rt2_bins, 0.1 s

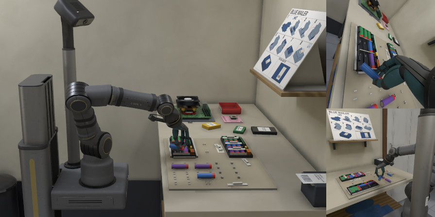R 393 9 75, 3 -4 -100, 69 72 -1, 13, tips 12 26 104, 20 51 106, 5 51 105. Base. Camera 264 -1561 668, 3 96 -27, 100 -3 1

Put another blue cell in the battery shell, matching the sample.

0 126 143 128 128 127 106 254 128 128 128 128 128 128 128 128 128 128 128 128
